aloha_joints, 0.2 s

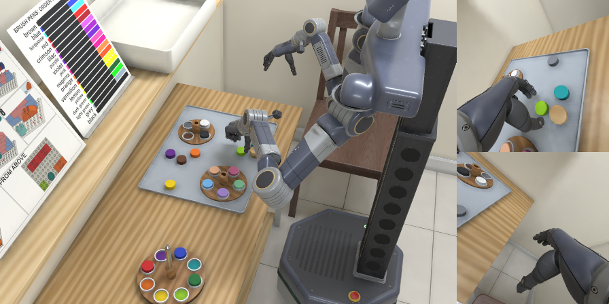R joints 6 13 33 119 16 -100 -33, 402 -342 118, 0 0 -100, 100 0 0, 96, tips 15 -12 123, 21 106 124, 4 106 125, -13 107 122, -28 104 102. L joints 47 59 -103 104 44 -52 22, 443 50 51, 0 0 -100, -71 70 0, 52, tips 15 -13 125, 24 -80 125, 6 -80 125, -10 -40 66, -22 -39 60. Torso joints 556. Base. Camera 63 1384 1357, 22 -68 -70, -95 -31 0
[0.816, 1.031, -1.789, 1.815, 0.771, -0.904, 0.377, 0.55, 0.015, -0.013, 0.125, 0.024, -0.080, 0.125, 0.006, -0.080, 0.125, -0.010, -0.040, 0.066, -0.022, -0.039, 0.060, 0.099, 0.220, 0.574, 2.080, 0.283, -1.743, -0.570, 1.00, 0.015, -0.012, 0.123, 0.021, 0.106, 0.124, 0.004, 0.106, 0.125, -0.013, 0.107, 0.122, -0.028, 0.104, 0.102, 0.556, 0.000, 0.000, 0.000]

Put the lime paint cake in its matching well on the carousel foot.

[0.813, 1.018, -1.797, 1.801, 0.758, -0.889, 0.373, 0.54, 0.015, -0.013, 0.125, 0.024, -0.080, 0.125, 0.006, -0.080, 0.125, -0.010, -0.040, 0.066, -0.021, -0.039, 0.060, 0.100, 0.221, 0.575, 2.080, 0.283, -1.743, -0.570, 1.00, 0.015, -0.012, 0.123, 0.021, 0.106, 0.124, 0.004, 0.106, 0.125, -0.013, 0.107, 0.122, -0.028, 0.104, 0.102, 0.556, 0.000, 0.000, 0.000]
